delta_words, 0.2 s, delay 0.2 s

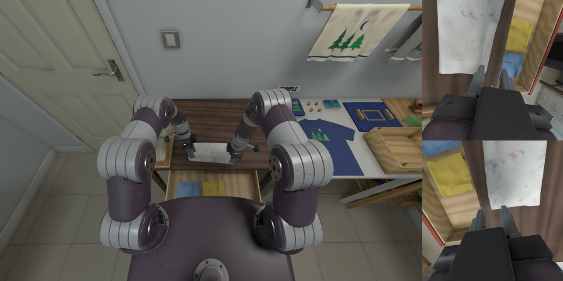R 111 791 400, -11 99 0, 0 0 100, 36. L -99 782 419, 22 93 -29, 0 -30 -95, 34. Base. Head 0 57. Camera 1637, 0 84 54, 100 0 0

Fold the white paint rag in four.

R up 8 away 1 tipaway 0 L up 7 away 1 tipaway 0 B500500500
